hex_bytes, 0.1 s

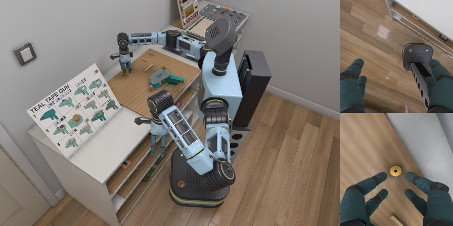R -236 1010 1272, 0 100 0, -39 0 92, 32, tips 18 -24 131, 19 24 131, -19 24 131, -19 -24 131. L 1 790 553, 0 100 0, 4 0 100, 112, tips 19 66 131, 19 -66 131, -19 -66 131, -19 66 131. Base. Camera 1064, 4 75 66, 100 -6 0

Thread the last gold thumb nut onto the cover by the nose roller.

8067F6856800800800B66800800800800800800800800800800800800800800800800800800000800800800800800800800800800800800800800800800
